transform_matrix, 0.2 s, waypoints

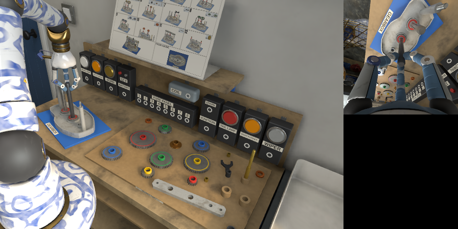R 454 355 179, 0 -1 -100, 99 -12 0, 11, tips 0 -13 146, 13 7 146, -11 6 146. Base. Camera -122 -467 685, 72 43 -55, 54 -84 7
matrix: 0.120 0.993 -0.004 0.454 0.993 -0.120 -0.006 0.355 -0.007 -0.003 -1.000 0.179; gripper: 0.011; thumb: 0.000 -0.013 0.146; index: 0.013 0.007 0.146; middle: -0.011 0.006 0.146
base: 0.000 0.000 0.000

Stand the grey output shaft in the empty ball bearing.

matrix: 0.120 0.993 -0.003 0.454 0.993 -0.120 -0.006 0.355 -0.006 -0.002 -1.000 0.174; gripper: 0.000; thumb: 0.000 0.003 0.138; index: -0.007 -0.004 0.133; middle: 0.009 -0.005 0.133
